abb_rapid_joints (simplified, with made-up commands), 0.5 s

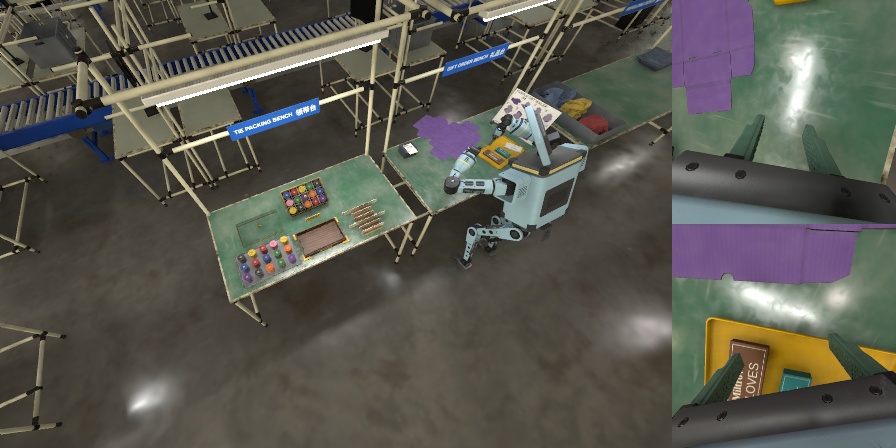R joints 85 33 -48 82 60 -100 1, 602 -250 890, 11 8 -99, 57 -82 0, 110. L joints 94 56 -65 128 76 -78 -24, 457 171 961, 29 -34 -90, -95 -1 -30, 50. Torso joints 416. Base. Camera -479 1676 2548, 48 -20 -85, -44 -90 -4
T_ROB_R: MoveAbsJ [85.1,33.2,-48.4,82.4,60.4,-100.0,0.6], v10, fine, tool0;
T_ROB_R: g_MoveTo 110.0;
T_ROB_L: MoveAbsJ [93.9,55.5,-64.8,127.6,76.0,-77.8,-23.7], v10, fine, tool0;
T_ROB_L: g_MoveTo 50.0;
Set_torso [415.7];
Set_base [0.0,0.0,0.0];

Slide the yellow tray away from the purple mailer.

T_ROB_R: MoveAbsJ [85.0,33.2,-48.3,82.3,60.4,-99.9,0.4], v150, fine, tool0;
T_ROB_L: MoveAbsJ [93.9,55.3,-64.9,127.5,75.9,-77.9,-23.6], v150, fine, tool0;
Set_base [-1.2,73.7,-0.2];
